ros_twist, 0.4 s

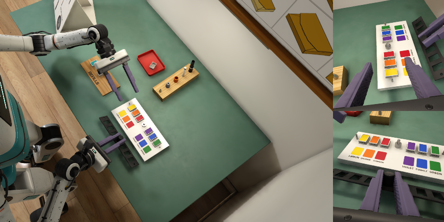R 447 -172 28, 77 33 -54, 34 -94 -8, 21. L 538 -27 95, 15 -80 -58, -98 -19 0, 64. Camera 381 -543 1080, 25 36 -90, 91 -40 9

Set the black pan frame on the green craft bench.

right_twist: {linear: {x: -0.012, y: -0.003, z: -0.022}, angular: {x: -0.14, y: -0.03, z: -0.16}}
right_gripper: {position: 0.011}
left_twist: {linear: {x: 0.000, y: 0.000, z: 0.000}, angular: {x: 0.00, y: 0.00, z: 0.00}}
left_gripper: {position: 0.064}
